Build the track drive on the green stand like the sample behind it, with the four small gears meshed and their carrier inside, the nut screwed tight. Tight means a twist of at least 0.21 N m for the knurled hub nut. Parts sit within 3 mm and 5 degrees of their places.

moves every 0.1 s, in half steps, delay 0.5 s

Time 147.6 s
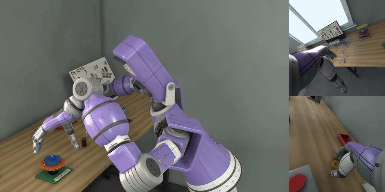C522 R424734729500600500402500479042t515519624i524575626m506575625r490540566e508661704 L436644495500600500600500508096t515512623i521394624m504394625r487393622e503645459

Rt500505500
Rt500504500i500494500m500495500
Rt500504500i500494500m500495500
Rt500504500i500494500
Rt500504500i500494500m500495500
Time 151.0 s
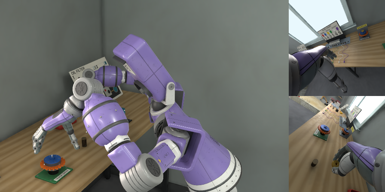C522 R414700675500600501436501423020t515528624i525563626m506564625r490542556e499657702 L436644495500600500600500508096t515512623i521394624m504394625r487393622e503645459

R481500392500472500500
R480500390500472500500
R480498390500474500500e430492441
R481500388500472500500e432496436
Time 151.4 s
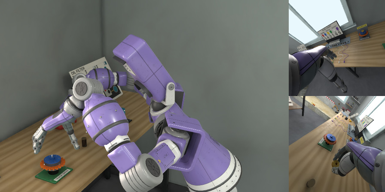C522 R410700652501600501452501412020t515528624i525563626m506564625r490542556e488655697 L436644495500600500600500508096t515512623i521394624m504394625r487393622e503645459

R482500390499472502500e433498429
R483510397497474501500e443504431
R484516408499478502500
R489534438500486500500
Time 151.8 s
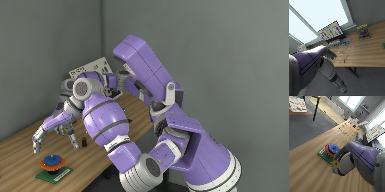C522 R405700630500600500470501405020t516528624i525563626m506564625r490543556e474655688 L436644495500600500600500508096t515512623i521394624m504394625r487393622e503645459

R494542470500492500500
R498530493
hold
hold
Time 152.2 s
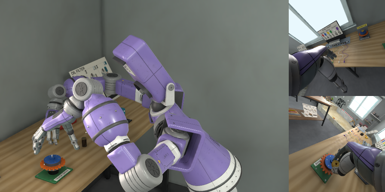C522 R401701607500600500490500401020t516528624i525563626m506564625r490543556e460654674 L436644495500600500600500508096t515512623i521394624m504394625r487393622e503646459

hold
R501502503t502520494m500492497
R501506503
R501510503t502519494m500493497
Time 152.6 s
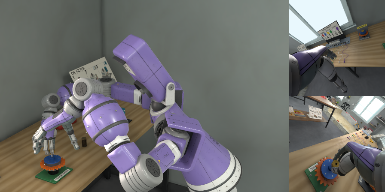C522 R400708598501600500497500400020t516528624i525563626m506564625r490543556e455658667 L436644495500600500600500508096t515512623i521394624m504394625r487393622e503645459

R502514501t502518494i497489496
R500514500
R500514500500504500500t502518495i498489497
R500508500500528500500
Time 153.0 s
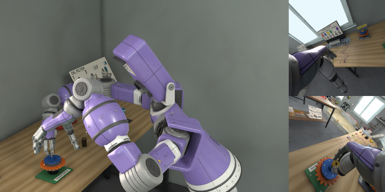C522 R400708599500600500497500400020t516528624i525563626m506564625r490543556e455658667 L436644495500600500600500508096t515512623i521394624m504394625r487393622e503645459

R500504500500554500500e523476535
R500502500500572500500
R499502502500576500500e522456527
R501502503500580500500
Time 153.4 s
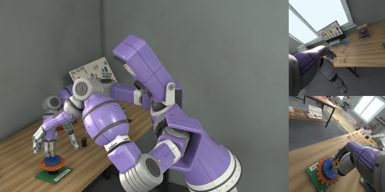C522 R400711599500600500497500400020t515528624i523563625m506564625r490543556e455659668 L436644495500600500600500508096t515512623i521394624m504394625r487393622e503645459

R502502501500580500500e511454506
R502502501500580500500e501458492
R502502501500582500500
R502502501500590500500e484478470
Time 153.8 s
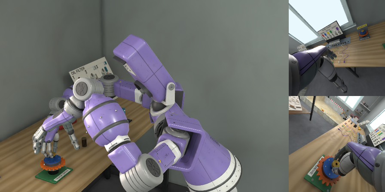C522 R400711599500600500460500409020t514528624i524562626m506564625r490543556e459655673 L437644495500600500600500508096t515512623i521394624m504394625r487393622e503645459

R500502500500598500500
R500502500503604499500
R500502500503608499500e459494422
R502502501503610499500
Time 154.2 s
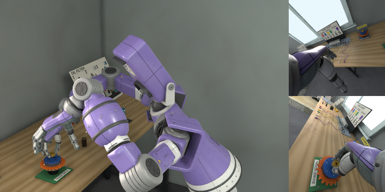C522 R400711599500600500417500445020t514529624i524563626m506565625r490543556e461646674 L436644495500600500600500508096t515512623i521394624m504394625r487393622e503645459

R502502501503610499500e463502407
R502502501503610499500
R502502501503608499500e475512409
R502502501501608498500
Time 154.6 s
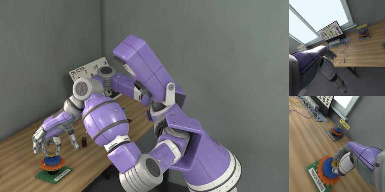C522 R400711599500600499401500510020t514529624i525563626m506565625r490543556e456643666 L436644495500600500600500508096t515512623i521394624m504394625r487393622e503645459

R502502501501610498500e488502408 Le500500500
R502502501501610498500t503517495m500494498e492502409
R503500499502602501500
R502500501500588500500
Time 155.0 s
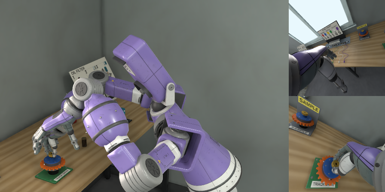C522 R400711599500600499436500577020t515528624i525563626m506564625r490543556e448644648 L436644494500600500600500508096t515512623i521394624m504394625r487393622e503646459

R502502501500566500500
R502502501500534500500
R503502499500510500500
hold
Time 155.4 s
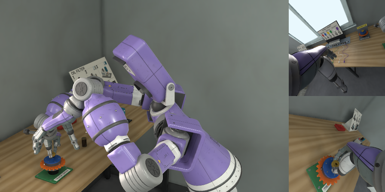C522 R400711599500600500508500600020t516528624i525563626m506564625r490543556e445645630 L436644494500600500600500508096t515512623i521394624m504394625r487393622e503645459

hold
Rt500511497i498493498m500497499
R501504498500494500500t500502500i500499500m500499500
Rt500499500i500501500m500501500
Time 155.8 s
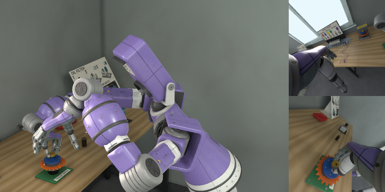C522 R400711599500600500546500589020t516528625i525563626m506563625r490543556e445651622 L436644494500600500600500508096t515512623i521394624m504394625r487393622e503645459

R501504498498488499500t500499500i500502500m500502500
R498504499498466499500t500498500i500502500m500503500e501480515
R498502499500438500500t500498500i500502500m500503500
R500500500500410500500t500498500i500502500m500503500
R500498500500394500500m500501500
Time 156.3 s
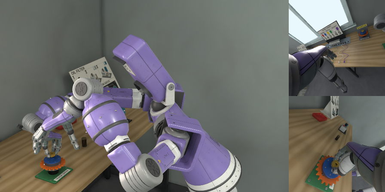C522 R400712599500600500545500589021t516527625i524563626m506563625r490543556e445651622 L436644495500600500600500508096t515512623i521394624m504394625r487393622e503645459

R499498502500388500500e513458573
R500498500500384500500t499500499i499502499r500498504
R500500500498386499500m500501500r500499505e524466588
R502502501498386499500t499501500r500499505
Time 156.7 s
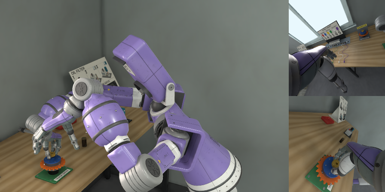C522 R400712599500600500524500597027t517525625i525566626m506567625r490543556e445648625 L436644495500600500600500508096t515512623i521394624m504394625r487393622e503646459

R500500500498386499500r500499505
R500498500498386499500i500499500r500499504e536500595
R500498500498386499500r500499504
R500500500497388501500e539506577
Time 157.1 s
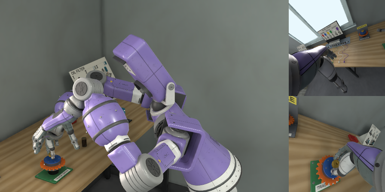C522 R400712599500600501448500585029t516524625i525568626m506568625r490543557e447640639 L436644495500600500600500508096t515512623i521394624m504394625r487393622e503645459

R499502502497404501500e530498550
R499500504498418499500
R497498501498430499500
R496500500498430499500e505532521
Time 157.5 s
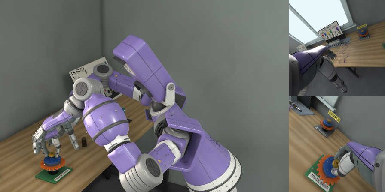C522 R400712599501600501402501521030t515524624i524569625m506569625r490541564e454638658 L436644495500600500600500508096t515512623i521394624m504394625r487393622e503645459

R496500500499432502500e498562521
R497500501500430500500e494582517 Le500500500
R499502502500422500500e489592502
R499500502498412499500e480582480
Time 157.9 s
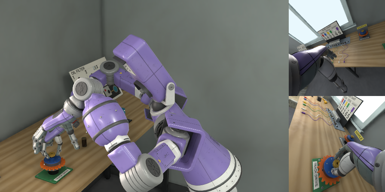C522 R401712599500600501412501452029t515525625i524568625m506569625r490540566e460637670 L436644495500600500600500508096t515512623i521394624m504394625r487393622e503645459

R500502500498406499500
R501500498499410502500
R501500498499428502500
R501500498500458500500
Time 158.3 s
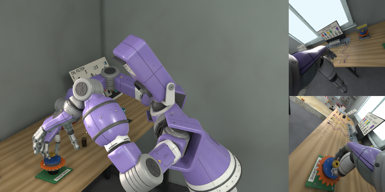C522 R400712599500600501445501416029t515525625i524568625m506569625r490540566e460648673 L436644495500600500600500508096t515512623i521394624m504394625r487393622e503645459

R500500500
R500500500502498501500
hold
Rt500504500i500496500m500497501
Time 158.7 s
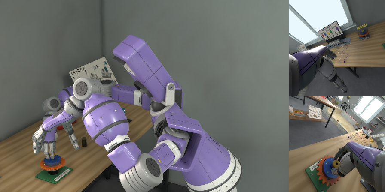C522 R400712599500600500504500400029t515525625i524568625m506569625r490540566e455661666 L436644495500600500600500508096t515512623i521394624m504394625r487393622e503645459

Rt500506500i500495500m500496501
Rt499501500i500495500m500495500
Ri500495500m500494500
Rt500503499i500499500m500499499
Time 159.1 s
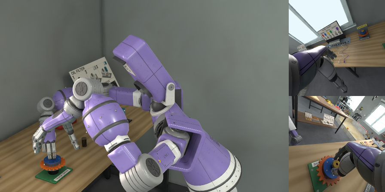C522 R400712599500600499523499403029t515524625i524568625m506569625r490540566e452662662 L436644495500600500600500508096t515512623i521394624m504394625r487393622e503645459

Rt501510498i499498499m500498499r500500499
Rt501516496i499496498m500496497r500500497
Rt501518495i499494498m500494497
R498500499500508500500t501516496m500493497r500500497
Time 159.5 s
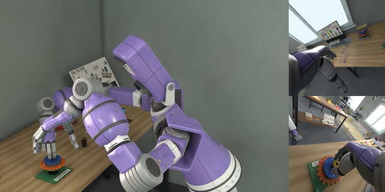C522 R400712599500600500523500403024t515526625i524564625m506565626r490540566e452662662 L436644495500600500600500508096t515512623i521394624m504394625r487393622e503645459

R498498499500536500500r500500497
R498498499500564500500m500493498e528482551
R500498500500582500500r500500497
R500500500500590500500e534454551
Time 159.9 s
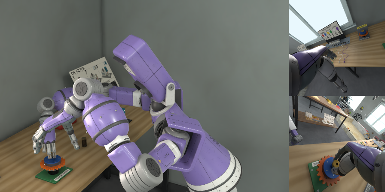C522 R400712599500600500523500403022t516527625i524564625m506565625r490540565e452662662 L436644495500600500600500508096t515512623i521394624m504394625r487393622e503645459

R500500500500588500500i499493498r500501497
R500500500500584500500
R500500500498580499500
R500500500498580499500r500501498e503462497
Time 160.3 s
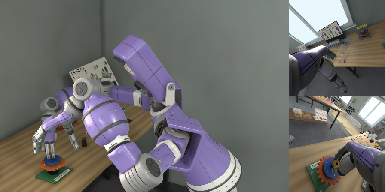C522 R400712599500600500500500400021t516528624i524563625m506565625r490540561e455661667 L436644495500600500600500508096t515512623i521394624m504394625r487393622e503645459

R500500500500582500500
R500500500502584501500
R500500500500596500500e473490458
R500500500500610500500
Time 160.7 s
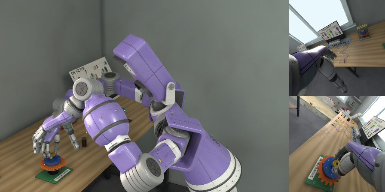C522 R400712599500600501443501418021t516528624i524563625m506565625r490541558e460652674 L437644494500600500600500508096t515512623i521394624m504394625r487393622e503645459

R499500502500616500500e458492420
R499500502503616499500
R502498501503616499500e460504401
R502500501503616499500
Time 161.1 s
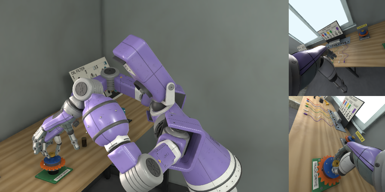C522 R400712599500600500408500462021t515529624i524563625m506566626r490542556e459647672 L436644494500600500600500508096t515512623i521394624m504394625r487393622e503645459

R502500501503616499500e473514402
R504500501501616498500e482494401
R502500501500616500500e489490404
R503498499502614501500
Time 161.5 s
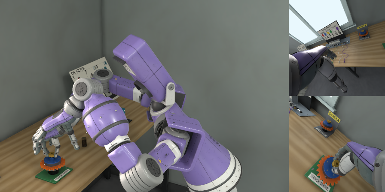C522 R400712599500600499408500540021t516528624i525564625m507565626r490542556e451645657 L436644494500600500600500508096t515512623i521394624m504394625r487393622e503645459

R503500499501602498500e496520426
R503500499501584498500
R503498499500552500500
hold
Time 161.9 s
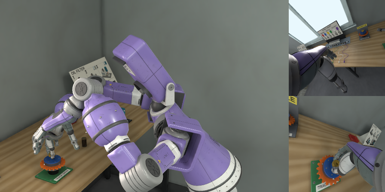C522 R400712599500600499467501594021t516528624i525564625m507565626r490542556e446647638 L436644495500600500600500508096t515512623i521394624m504394625r487393622e503645459

hold
Rt500512497i498494498m499494497r500501500
R501500498500494500500t500505499i499498499m500498499
Rt500499500i500501500m500501500r500499500
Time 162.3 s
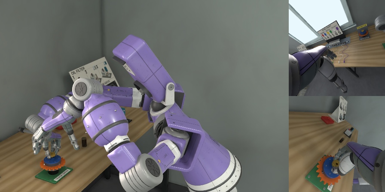C522 R400712599500600500537500593021t516528625i525564625m507565626r490542556e445650622 L436644495500600500600500508096t515512623i521394624m504394625r487393622e503645459

R501500498499488502500t500499500m500502500r500499500
R500500500497466501500t499498500i500501500m500502500e499476519
R498500499498438499500t499498500i500502500m500502500
R498500499500410500500t499497500i500502500m500503500
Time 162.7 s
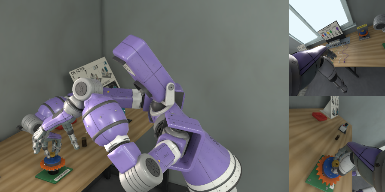C522 R400712599500600500546500589021t517528625i524564625m506564625r490543556e445651621 L436644495500600500600500508096t515512623i521394624m504394625r487393622e503645459

R499500502500394500500t500498500i500502500
R499500502500386500500e513458578
R500500500498386499500r500499504
R501500498498388499500t499501500i499500500r500499505e521472585
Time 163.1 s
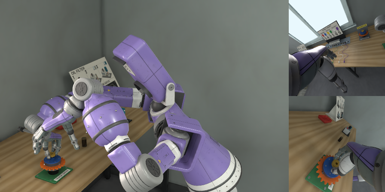C522 R400712599500600500531500595026t517526625i525567626m506567625r490542556e445649622 L436644495500600500600500508096t515512623i521394624m504394625r487393622e503645459

R502500501500388500500m500499500r500498506
R502500501500386500500r500499506e533488598
R502500501498386499500r500500505e538498598
R500500500498386499500e540506592
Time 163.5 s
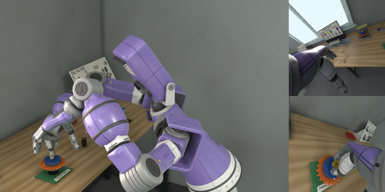C522 R400712599500600500456500590030t516524625i525569626m506570625r490542556e446641635 L436644495500600500600500508096t515512623i521394624m504394625r487393622e503645459

R499500502498388499500e538508579
R499500502498402499500
R497498503497416501500
R497500503498426499500
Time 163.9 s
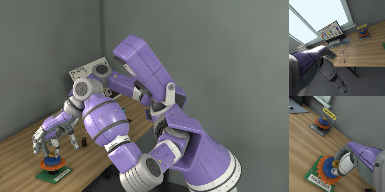C522 R400713599500600501405500531029t515524625i524569626m506569625r490540564e452637653 L436644495500600500600500508096t515512623i521394624m504394625r487393622e503645459

R496500500498428499500
R496500499498430499500e498554516
R497500501498430499500e494578515 Le500500500
R499500504500422500500e485594499
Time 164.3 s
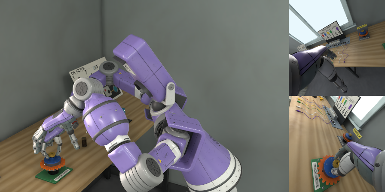C522 R400712599500600501409501458029t515525625i524569626m506569625r490541566e459638668 L436644495500600500600500508096t515512623i521394624m504394625r487393622e503645459

R499502502500410500500
R500502500498406499500
R499500497497410501500
R501500498499432502500
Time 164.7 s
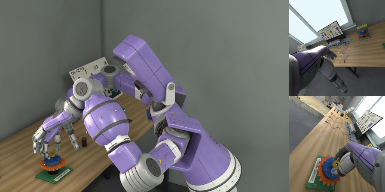C522 R400712598500600500441501419029t515524625i524569626m506569625r490541566e460644672 L437644494500600500600500508096t515512623i521394624m504394625r487393622e503645459

R501500498500462500500
R500500500
R500500500502498501500
hold
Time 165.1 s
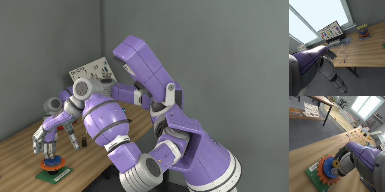C522 R400712599501600500499500400029t515525625i524569626m506569625r490541566e456659669 L436644495500600500600500508096t515512623i521394624m504394625r487393622e503645459

hold
Rt500506500i500495500m500495500
hold
Rt500501500i500494500m500495500
